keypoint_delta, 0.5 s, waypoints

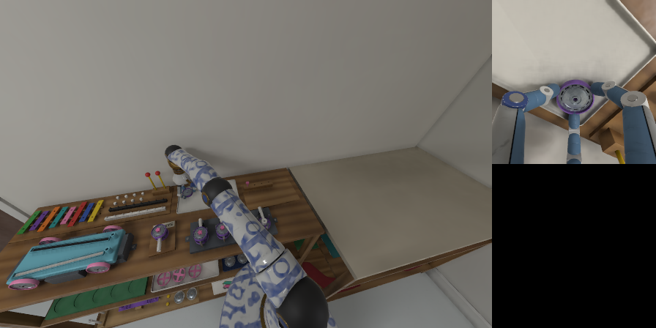R -311 686 558, -1 100 -2, -95 -1 -30, 50, tips 0 -31 147, 30 18 147, -28 17 147. Base. Camera 1486, 0 66 75, 100 0 0

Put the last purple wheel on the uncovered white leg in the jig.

R504486498483500495512499505t500508497i490494497m510493497 B500500500
